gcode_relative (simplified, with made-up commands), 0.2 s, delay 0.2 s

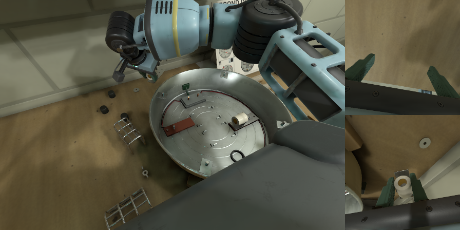R 640 -152 75, 29 -33 -90, 76 64 1, 31. L 342 412 149, 0 -1 -100, 0 -100 1, 110. Base. Head -26 52. Camera 193 -33 411, 56 -27 -78, -43 -90 0

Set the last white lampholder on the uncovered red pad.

T1 G91 G1 X-23.7 Y-7.1 Z24.5 A-0.4 B0.0 C17.1 S0.3
